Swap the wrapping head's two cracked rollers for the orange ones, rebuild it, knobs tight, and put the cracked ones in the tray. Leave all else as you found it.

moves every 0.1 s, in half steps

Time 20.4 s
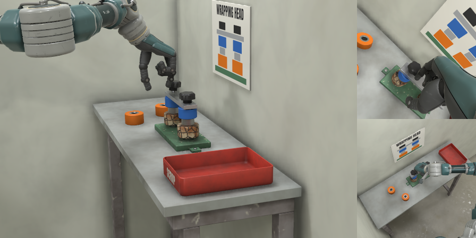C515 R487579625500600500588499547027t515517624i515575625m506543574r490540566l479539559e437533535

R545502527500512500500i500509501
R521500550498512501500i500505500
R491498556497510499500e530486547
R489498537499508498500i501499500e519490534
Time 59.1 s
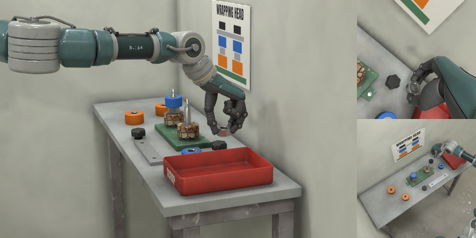C515 R525599579500600500592500538025t515524624i524564625m507564625r490542556l478541551e431539529

R511568482499516498500t501515496r500501500
R501548491500510500500t500507499i500496499m500496499
R499524498t500499500i500501500m500501500r500499500
R498506501r500499500
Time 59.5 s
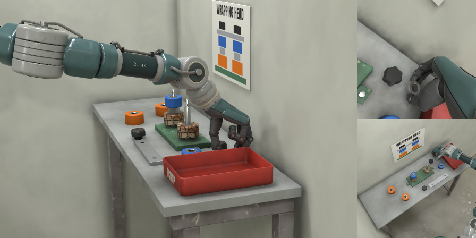C515 R527610577500600501595500531026t515523625i524564625m507565626r490543556l478541551e433542530

Rt500499500i500502500m500502500
Rt500499500i500502500m500502500
Rt500497500i500504500m500503500
Rt500492500i500511500m500510500r500498502l501498502
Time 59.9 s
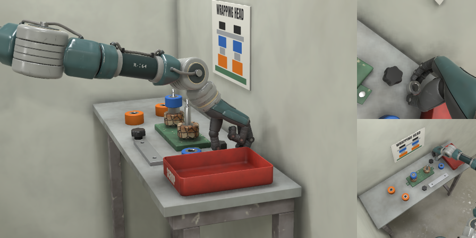C515 R527610577500600500595500531031t515521625i524567625m507567625r490542556l478541551e433542531

Rt500494500r500499506l500498505
R496484501t500499500i500504500m500504500r500499506l500498505
R493458504500496500500t500497500i500505500m500505500l500499503
R483438518500488500500t500492500i500509500m500510500r500500502l501500502
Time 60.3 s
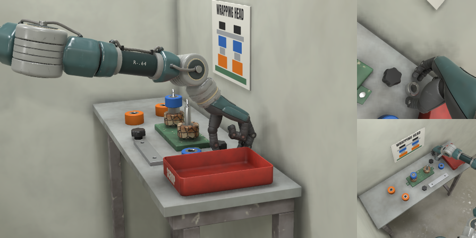C515 R527607577500600500595500532044t515516625i524575625m507575626r490540562l478539556e432541530

R463428542500478500500t500490500i500512500m500512500r500500502l501500502
R447430562500470500500
R439436571500466500500r500500502l500500502
R433450577500464500500r500500502
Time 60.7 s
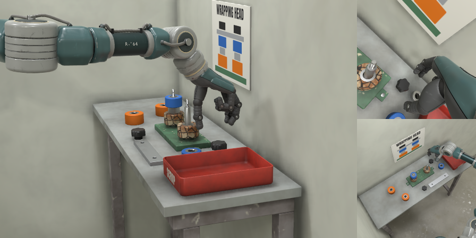C515 R517592588500600500587500550065t515507625i524587626m507587626r490540564l479539558e429538527

R430468582500464500500
R436496576500466500500
R451536556501468502500
R469562533501476502500t500504500i500495500m500495500
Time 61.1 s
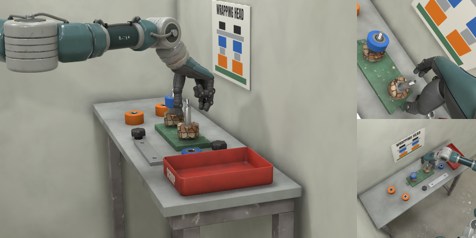C515 R505592603500600500571500570066t515506625i524587625m507587626r490540566l479539559e430539528

R484566516
R493548504502496499500t500504500m500495500
R496524499t500504500i500495500m500495500
R497504499500500500500t500504500i500495500m500495500
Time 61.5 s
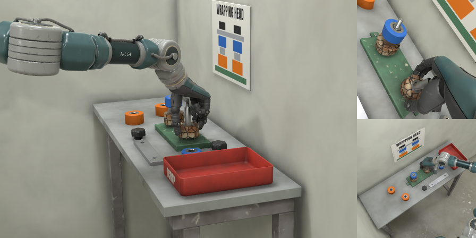C515 R503602605500600500567500574056t515511625i524582626m507581626r490540566l479539559e431540528

Rt500504500i500495500m500495500
Rt500504500i500495500m500494500
Rt500499500i500495500m500499500
Rt500503500i500499500m500498500
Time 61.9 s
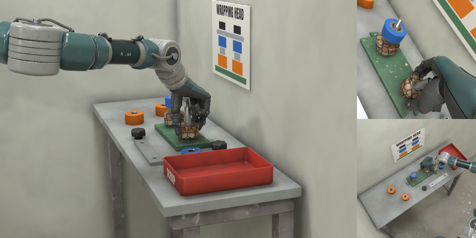C515 R503602605500600500567500574050t515512625i524576626m507577626r490540566l479539559e431540528

Rt500510499i499497500m500496499r500500498l500500499
Rt501518498i499494499m499493498r500500497l501500497
R498484501t501519497i499492498m499492497
R498458501t501519497i499490498m500489497r500500497l501501497
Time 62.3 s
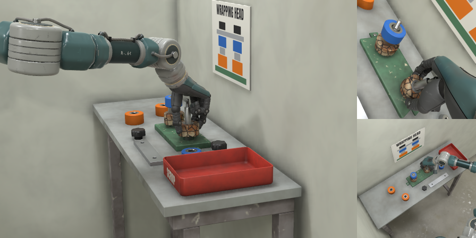C515 R503600605500600500567500574047t515515625i524576625m506576625r490540563l479539557e431540528

R496432501r500500497l501500497
R496416501l500500498
R498410501r500500497l500500498
R499404496
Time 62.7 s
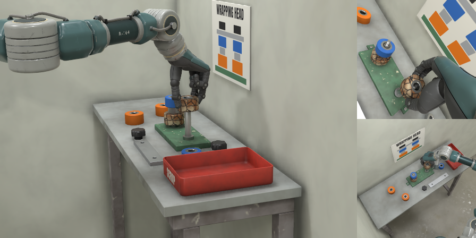C515 R503583605500600500567500574047t515514625i524576625m507576625r491540559l479539554e430538528

R499400485r499501497l500501498
R501404466
R502424442
R505456418r500501499l500501499
